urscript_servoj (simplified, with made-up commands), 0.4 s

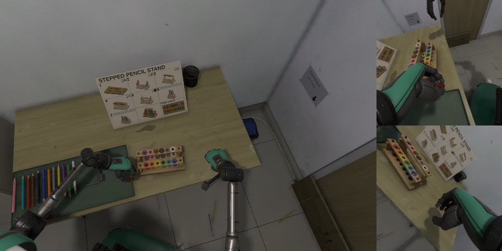R joints 48 36 -35 77 65 -66 -37, 607 -219 900, 10 -7 -99, 62 78 1, 24, tips 15 27 124, 21 66 125, 4 66 126, -13 67 122, -28 69 110. L joints 15 25 -15 105 56 -83 -10, 419 113 848, -32 -22 -92, -74 66 10, 8, tips 16 -36 124, 24 -59 125, 6 -58 125, -10 -43 56, -22 -41 51. Torso joints 294. Base. Camera 271 -228 1937, 41 16 -90, 37 -93 1
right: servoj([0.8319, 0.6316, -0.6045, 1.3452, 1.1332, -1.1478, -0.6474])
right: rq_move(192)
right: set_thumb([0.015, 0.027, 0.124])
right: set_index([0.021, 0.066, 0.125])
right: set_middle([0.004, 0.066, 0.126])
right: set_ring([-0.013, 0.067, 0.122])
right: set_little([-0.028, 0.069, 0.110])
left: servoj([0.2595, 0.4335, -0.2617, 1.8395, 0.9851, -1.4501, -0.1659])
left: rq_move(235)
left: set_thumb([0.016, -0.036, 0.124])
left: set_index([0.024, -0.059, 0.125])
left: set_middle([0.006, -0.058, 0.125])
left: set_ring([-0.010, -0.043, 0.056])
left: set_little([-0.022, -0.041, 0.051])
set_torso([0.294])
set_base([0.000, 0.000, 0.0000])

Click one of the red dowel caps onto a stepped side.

right: servoj([0.8313, 0.6319, -0.6038, 1.3449, 1.1346, -1.1475, -0.6484])
right: rq_move(191)
right: set_thumb([0.016, 0.027, 0.124])
right: set_ring([-0.012, 0.066, 0.122])
left: servoj([0.5723, 0.2276, -0.4615, 1.5297, 0.8152, -1.3665, -0.1174])
left: rq_move(255)
left: set_thumb([0.016, -0.047, 0.120])
left: set_index([0.023, -0.054, 0.123])
left: set_middle([0.006, -0.053, 0.123])
left: set_little([-0.021, -0.041, 0.051])
set_base([0.000, 0.000, -0.0001])
